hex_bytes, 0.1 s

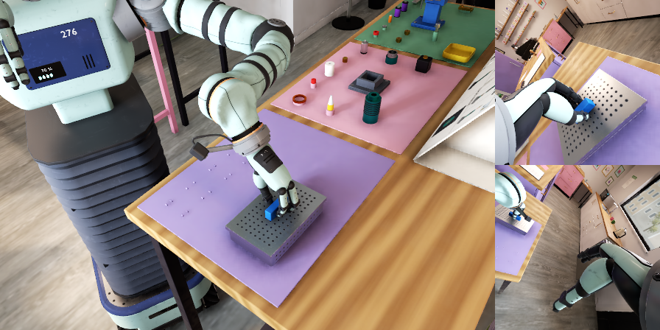R -352 249 520, 0 100 0, 43 0 -90, 81, tips 13 -10 103, 18 89 104, 3 89 105. L 7 518 458, 2 100 3, -74 0 68, 10, tips 12 -28 105, 18 -51 106, 3 -51 107. Base. Camera 571, -5 67 74, 100 8 0

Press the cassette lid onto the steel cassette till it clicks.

8008008008008008000008008008008008008008008008007FE80B7F2800800800D8780080D8048027EC8037FE7EE805800800800
